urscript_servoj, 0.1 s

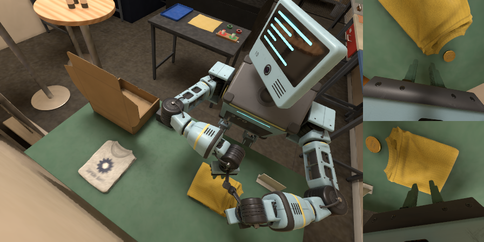R joints 126 18 -89 103 95 -90 52, 457 -17 126, 2 3 -100, 55 -84 -1, 29. L joints 118 20 -80 78 88 -101 -82, 574 106 113, -6 2 -100, -65 75 5, 29. Torso joints 357. Base. Camera 804 -106 900, -54 -23 -81, -51 86 10
servoj([2.2061, 0.3144, -1.5488, 1.7993, 1.6568, -1.5701, 0.9079]) # right
rq_move(187) # right
servoj([2.0612, 0.3568, -1.3995, 1.3623, 1.5342, -1.7626, -1.4242]) # left
rq_move(187) # left
set_torso([0.357])
set_base([0.000, 0.000, 0.0000])

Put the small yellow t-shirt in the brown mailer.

servoj([2.1767, 0.3218, -1.5440, 1.7307, 1.6601, -1.5761, 0.6758]) # right
rq_move(180) # right
servoj([2.0498, 0.3404, -1.3975, 1.3393, 1.5408, -1.7751, -1.2986]) # left
rq_move(178) # left
set_base([0.000, 0.000, -0.0001])
